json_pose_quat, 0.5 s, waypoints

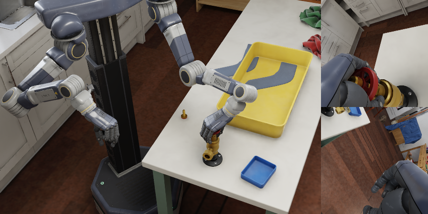R 444 -278 279, 24 -24 -94, 71 71 0, 14, tips 15 26 125, 15 67 125, 6 44 74, -10 40 66, -21 39 60. L 536 128 141, -1 0 -100, 38 93 0, 22, tips 16 -31 122, 21 -67 124, 4 -68 123, -13 -69 122, -28 -71 109. Base. Camera 1482 -633 1405, -65 36 -67, 54 84 -7
{"right": {"position": [0.444, -0.278, 0.279], "rotation": [0.160, 0.378, 0.909, -0.067], "gripper": 0.014, "thumb": [0.015, 0.026, 0.125], "index": [0.015, 0.067, 0.125], "middle": [0.006, 0.044, 0.074], "ring": [-0.010, 0.040, 0.066], "little": [-0.021, 0.039, 0.060]}, "left": {"position": [0.536, 0.128, 0.141], "rotation": [0.003, -0.193, -0.981, 0.000], "gripper": 0.022, "thumb": [0.016, -0.031, 0.122], "index": [0.021, -0.067, 0.124], "middle": [0.004, -0.068, 0.123], "ring": [-0.013, -0.069, 0.122], "little": [-0.028, -0.071, 0.109]}, "base": [0.000, 0.000, 0.000]}

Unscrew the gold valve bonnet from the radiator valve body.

{"left": {"position": [0.536, 0.127, 0.141], "rotation": [0.003, -0.191, -0.982, 0.001], "gripper": 0.005, "thumb": [0.019, -0.062, 0.109], "index": [0.020, -0.048, 0.118], "middle": [0.004, -0.059, 0.122], "ring": [-0.013, -0.065, 0.122], "little": [-0.028, -0.067, 0.109]}}
